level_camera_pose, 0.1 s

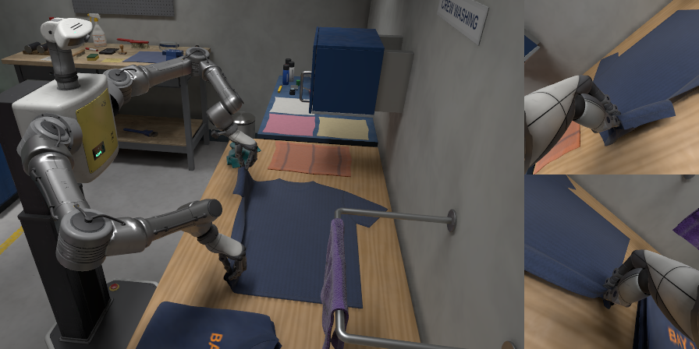R -83 888 923, 0 100 0, 99 0 -15, 0, tips 17 42 135, 27 55 136, 7 57 135, -11 51 132. L -57 796 1417, 0 100 1, -99 0 14, 0, tips 17 -40 135, 25 -53 136, 8 -53 136, -11 -51 132. Base. Camera 1749, 0 51 86, 100 -1 0
R479722481500600500599500485000t500500500i500500500m500500500r500500500 L486699604500600501401500514000t500500500i500500500m500500500r500500500 B500500500

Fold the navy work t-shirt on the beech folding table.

R482721481500600500599500485000t505536482i493479490m499489494r500501500 L493695603500600500401500514000t505461481i494521490m497511494
